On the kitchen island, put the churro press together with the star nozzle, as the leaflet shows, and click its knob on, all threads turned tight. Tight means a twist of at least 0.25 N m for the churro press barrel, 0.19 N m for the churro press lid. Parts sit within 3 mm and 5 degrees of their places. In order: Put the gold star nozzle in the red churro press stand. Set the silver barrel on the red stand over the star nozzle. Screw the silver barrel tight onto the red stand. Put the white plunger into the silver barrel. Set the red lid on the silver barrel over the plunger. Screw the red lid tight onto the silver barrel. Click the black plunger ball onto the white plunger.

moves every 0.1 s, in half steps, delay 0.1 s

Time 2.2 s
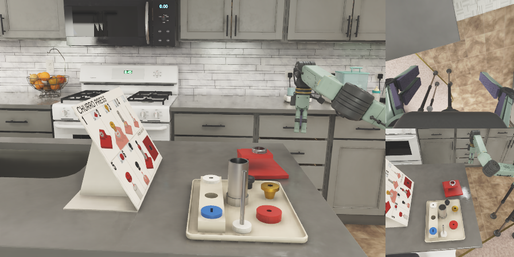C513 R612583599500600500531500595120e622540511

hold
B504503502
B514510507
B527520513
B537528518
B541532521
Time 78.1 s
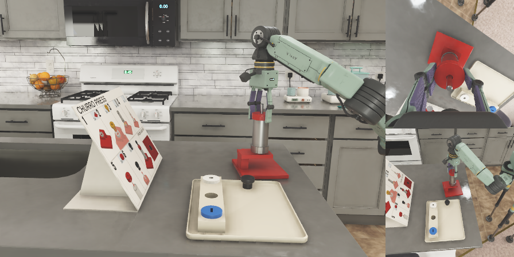C513 R556554524500600500535500406058e612533466

R499502502500610500500e497502501
R499502502501612498500e500502500
R499502502501610498500e500500500
R500502500500610500500e500500500
R500502500500612500500e500502500
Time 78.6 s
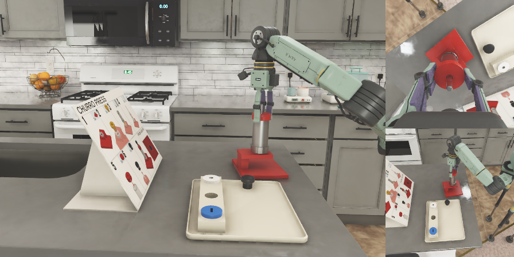C513 R555554524500600500437500422058e611534466

R500502500500612500500e501502498
R500500500500610500500e500500500
R500502500500610500500e497500501
R500502500500608500500e497500501
R500502500500612500500e500500500
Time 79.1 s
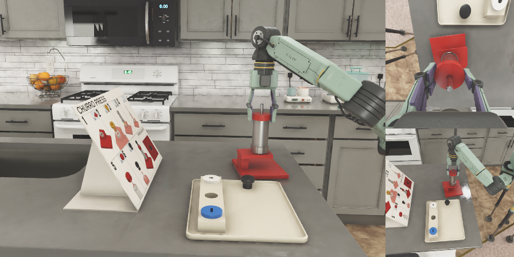C513 R556554524500600500401500515058e611535466

R500502500500612500500e500500500
R500502500500610500500e497500501
R500500500500608500500e497500501
R498502499500610500500e500500500
R498502499500608500500e499498502
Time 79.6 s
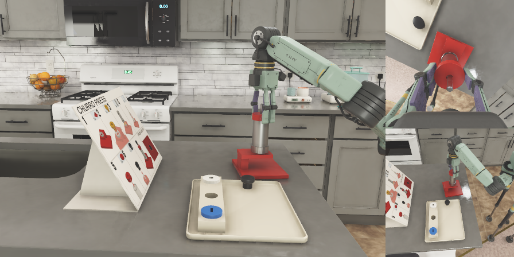C513 R556554524500600500464500593058e611535466

R498502499500612500500e500500500
R498500499500602500500e497500501
R498500499500564500500
R498500499500522500500
hold
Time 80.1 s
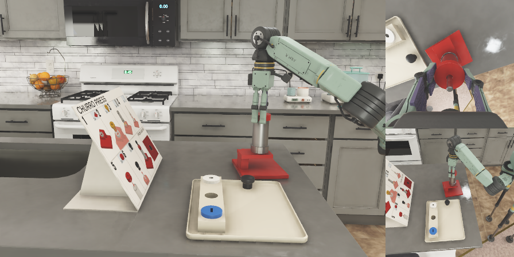C513 R556554524500600500542500591058e611535466

hold
R498500499500500500511
hold
hold
hold
hold
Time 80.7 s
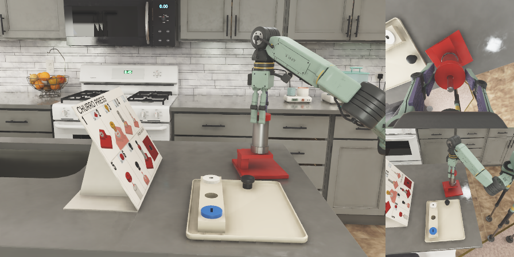C513 R555554524500600500543500590070e611535466

hold
R500500500500474500500
R500500500500430500500e519472500
R500500500500402500500
R500500500500390500500
